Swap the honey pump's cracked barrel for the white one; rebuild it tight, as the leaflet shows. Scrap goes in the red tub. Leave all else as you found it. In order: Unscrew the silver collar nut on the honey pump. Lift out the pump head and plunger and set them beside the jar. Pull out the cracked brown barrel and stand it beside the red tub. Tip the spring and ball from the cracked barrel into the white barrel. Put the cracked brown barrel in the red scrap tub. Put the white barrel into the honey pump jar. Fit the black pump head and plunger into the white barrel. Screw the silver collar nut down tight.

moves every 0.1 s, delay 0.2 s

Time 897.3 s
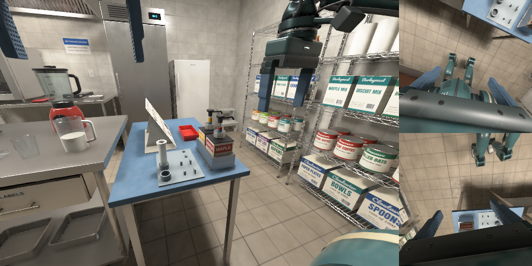C522 R547517331500600500411500455110e596489281 L465495298500600500589500546110e442476236

hold
R500497500 L500497500
R500490500e500491500 L500490500e500491500
R500482500e500482500 L500482500e500482500
R500476500e499477500 L500476500e501478501
R500475500e498477500 L500475500e509477498
R500477500e499478500 L500477500e508477498
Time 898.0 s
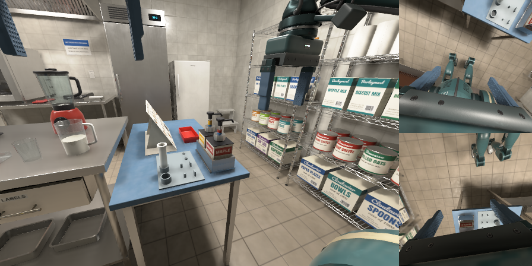C522 R547516331500600500411500455110e596490281 L465494298500600500589500546110e443477237

R500482500e501480500 L501481500e495480501
R500490500e503486500 L500490500e490484500
hold
hold
hold
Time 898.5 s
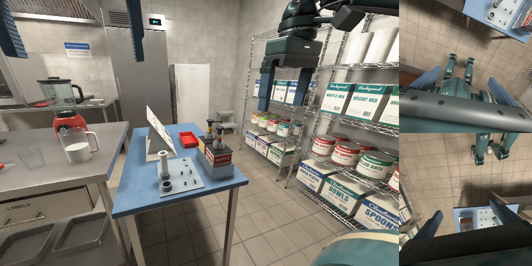C522 R547517331500600500411500455110e596489281 L465495298500600500589500546110e442476236

hold
hold
hold
R502500500500501501500
R504499499501503501500
R507499499501504502500
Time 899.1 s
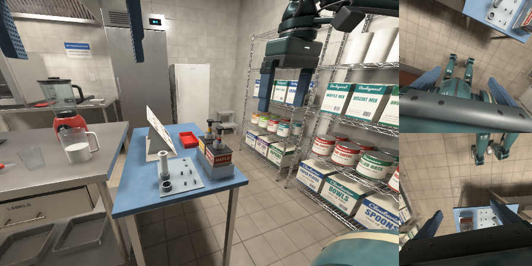C522 R548517331500600500411500455110e596489281 L465495298500600500589500546110e442476236

R510499499501506503500
R513499499501508505500
R514500499501509505500
R515500498501510506500
R517501498501511507500
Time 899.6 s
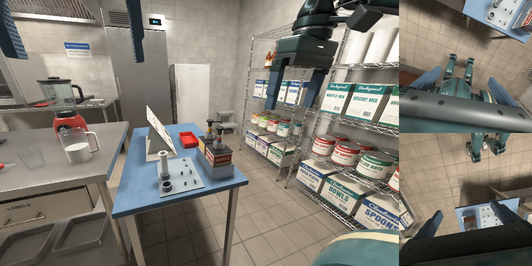C522 R553517331493600502406494466110e602493278 L465495298500600500589500546110e442476236

R518502497501512508500
R518504497501513509500
R517505498500513510500
R515506499499513511500
R513508499499513511500
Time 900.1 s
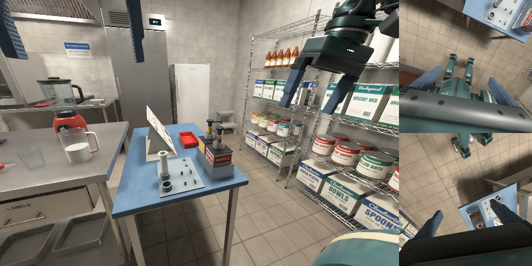C522 R561518330480598507403481486110e610501275 L465495298500600500589500546110e442476236

R511509499498513511500
R508509500497512512500
R503510501496512512500e512531504
R499510501496511512500e510534508
R494509502496509512500e507534512
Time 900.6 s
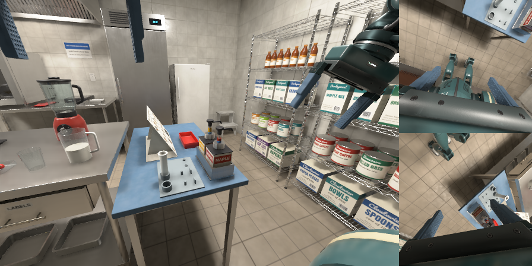C522 R567523329460591510410459512110e620520274 L465495298500600500589500546110e442476236

R490508503495507511500e503530516
R485506503495506510500e500529520
R480505503494506510500e496527525
R476504504493505508500e493524527
R473504504491505506500e490518529
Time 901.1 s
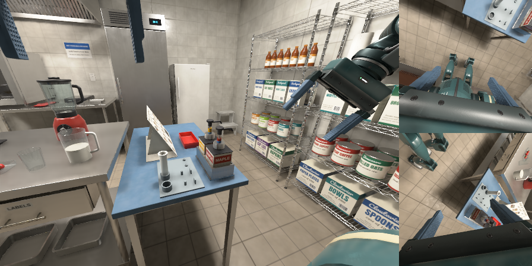C522 R560527331443582509423443528110e621536283 L465495298500600500589500546110e442476236

R469506504489504504500e486514531
R465508503488504502500e482511533
R463510503486505498500e481503531 Le499498499
R463511502486505495500e479496528
R461512501486506492500e477490528
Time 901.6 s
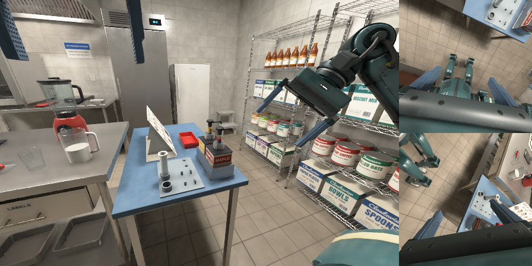C522 R544531332439579498429446545110e614544299 L465495298500600500589500546110e442475236

R463512499488507490500e477488526
R469511497490507489500e479486521
R472510496492507487500e479481518
R474510497494508487500e480480515
R478509497495510487500e481480512
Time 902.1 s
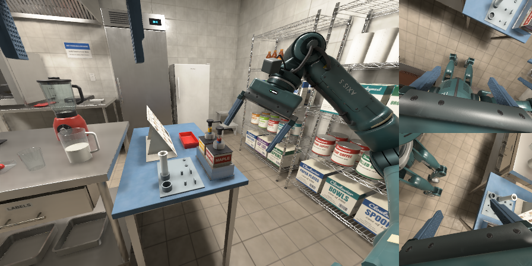C522 R526537332455588487428472563110e602536312 L465495298500600500589500546110e442476236

R481508496497510487500e483479509
R485507497499510487500e483478507
R487507498500510487500e484478505
R491506499501511488500e486478502
R493504499502510489500e488479500
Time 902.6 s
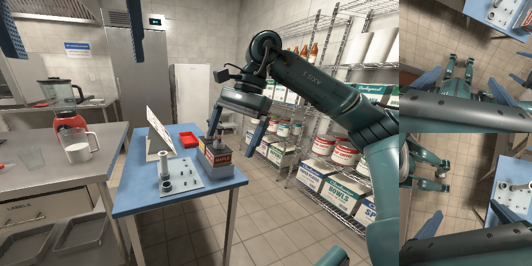C522 R517541330474596489435491576110e594527317 L465495298500600500589500546110e442476236

R495504499502510490500e488480499
R497503500503509491500e490482498
R499502501503509492500
R500502502503508493500e493487498
R500502502502506494500
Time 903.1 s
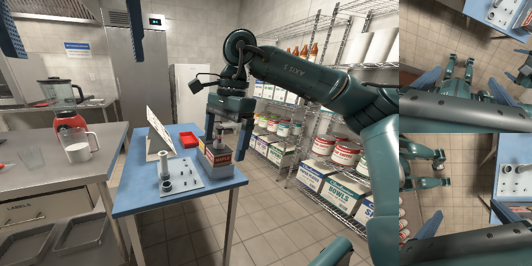C522 R514543330491600496449499586110e587516317 L465494298500600500589500546110e443476236

R500501501502505496500e496490497
R500500500502504497500
R500500500
hold
hold
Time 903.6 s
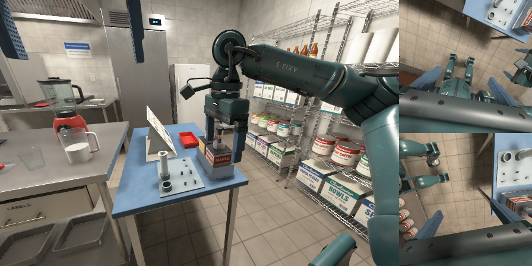C522 R514543330500600500458500591110e584511316 L465495298500600500589500546110e442476236

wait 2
B500499500
B501496499
B502493498
B502490497
B503486496
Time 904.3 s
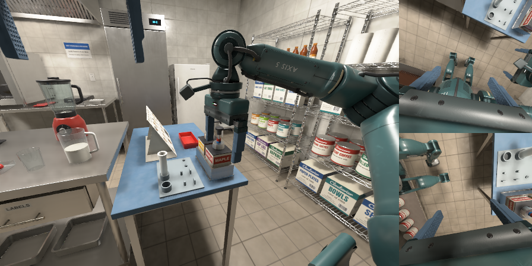C522 R514543331500600500458500591110e584511316 L465495298500600500589500546110e442476236

B504483496
B504480495
B505478494
B505475493
B506472493
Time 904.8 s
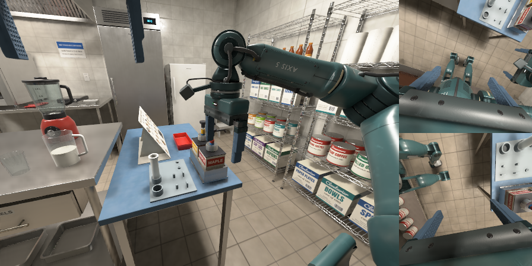C522 R514544331500600500458500591110e583511315 L465495298500600500589500546110e441476235

B507470492
B507468492
B507466491
B507465491
R501500500 B508463490
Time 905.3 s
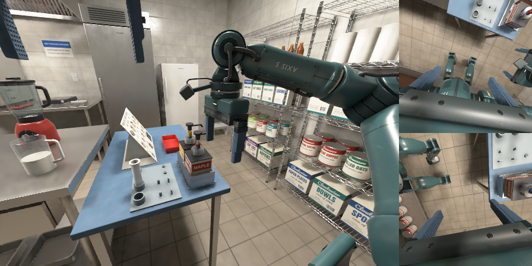C522 R514544331500600500458500591110e584511316 L465495298500600500589500546110e443476236

B508462490
B509461489
B509460489
B509460489
B508460490
